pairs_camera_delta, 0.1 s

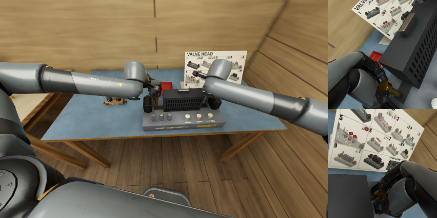R 253 -82 612, 0 66 75, 59 -61 53, 15, tips 17 34 122, 25 67 124, 6 65 124, -13 41 62. L -45 -69 603, 0 66 75, -45 67 -59, 15, tips 16 -31 123, 25 -64 124, 6 -61 122, -13 -40 64. Camera 1358, 0 -66 -75

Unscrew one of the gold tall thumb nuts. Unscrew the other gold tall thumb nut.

R: position x=+1 y=+0 z=+0 rotation rx=+0.0 ry=-17.8 rz=-20.3 grip=-15 thumb thumb_x=+4 thumb_y=+30 thumb_z=-14 index index_x=-2 index_y=-19 index_z=-6 middle middle_x=+0 middle_y=-16 middle_z=-7 ring ring_x=+0 ring_y=+0 ring_z=-3 | L: position x=+2 y=-1 z=+0 rotation rx=+0.0 ry=-17.8 rz=-21.0 grip=-15 thumb thumb_x=+5 thumb_y=-31 thumb_z=-13 index index_x=-1 index_y=+17 index_z=-6 middle middle_x=+0 middle_y=+12 middle_z=-4 ring ring_x=+0 ring_y=+0 ring_z=-3
